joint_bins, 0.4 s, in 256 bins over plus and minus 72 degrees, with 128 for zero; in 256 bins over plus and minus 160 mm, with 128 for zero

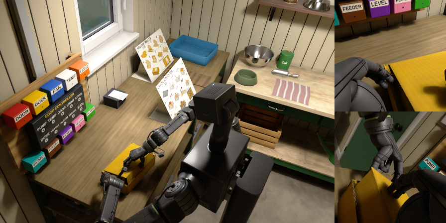R joints 64 40 -89 123 36 -43 47, 419 27 116, 7 26 -96, 60 76 25, 66, tips 10 1 104, 20 80 105, 5 80 105, -8 34 56, -18 33 50. L joints 47 59 -73 121 33 -44 91, 470 120 87, 0 -57 -82, -100 -8 5, 61, tips 13 -2 104, 20 -76 105, 5 -76 106, -8 -34 55, -18 -32 50. Torso joints 795. Base. Camera -130 708 1210, 38 -67 -64, -84 -54 6

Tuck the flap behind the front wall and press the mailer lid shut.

138 117 121 118 150 114 123 195 129 128 128 128 127 128 128 127 128 128 128 128 128 128 128 128 128 128 128 128 128 128 182 128 128 128 128 128 128 128 128 128 128 128 128 128 128 128 128 128 128 128
